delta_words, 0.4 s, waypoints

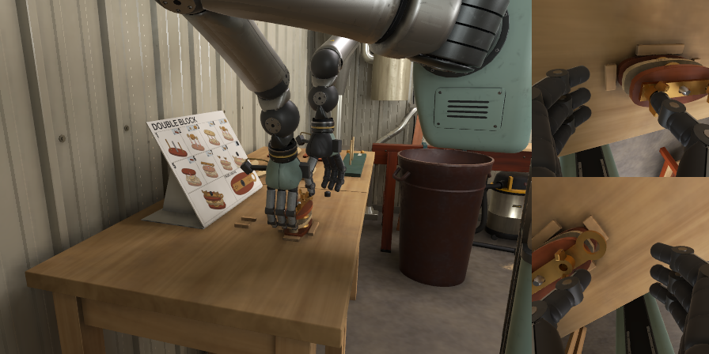R 147 272 974, 1 100 1, 75 -2 66, 60, tips 0 -39 145, 23 38 147, 0 38 147, -23 38 147. L 51 288 820, 10 94 32, 31 -34 89, 61, tips 0 40 145, 23 -38 147, 0 -38 146, -23 -38 147. Base. Camera 361, 0 24 97, 100 0 0

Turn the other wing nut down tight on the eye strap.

R left 21 near 23 open 1t500500500i500500500m500500500r500501500 L down 8 near 3 tipnear 1 close 14t500495501i500499500m500500500r500500500 B500500500
